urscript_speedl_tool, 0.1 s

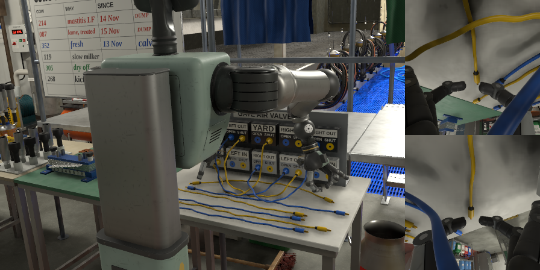R 408 629 1419, 26 93 -26, 83 -7 56, 21, tips 0 -20 129, 23 103 129, 0 19 131, -23 103 129. L -51 631 1643, -35 93 11, -10 8 -99, 21, tips 0 20 129, 23 -103 129, 0 -19 130, -23 -103 129. Base. Camera 668, -2 27 96, 100 6 0

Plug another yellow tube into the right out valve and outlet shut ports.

speedl(in_tool([0.020, -0.001, 0.084, 0.00, 0.00, 0.00]), a=5) # right
rq_move(213) # right
set_thumb([0.000, 0.000, 0.000]) # right
set_index([0.000, 0.000, 0.000]) # right
set_middle([0.000, 0.000, 0.000]) # right
set_ring([0.000, 0.000, 0.000]) # right
speedl(in_tool([0.024, 0.012, 0.074, 0.03, 0.01, 0.08]), a=5) # left
rq_move(212) # left
set_thumb([0.000, 0.000, 0.000]) # left
set_index([0.000, 0.000, 0.000]) # left
set_middle([0.000, 0.000, 0.000]) # left
set_ring([0.000, 0.000, 0.000]) # left
set_base([0.000, 0.000, 0.00])
